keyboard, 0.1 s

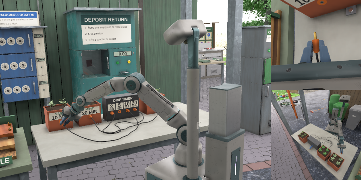R -468 524 1625, -67 70 26, 72 53 44, 14. Base. Camera 602, -1 20 98, 100 4 0

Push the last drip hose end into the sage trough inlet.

> a4 f4 w11 e1 j1 x14
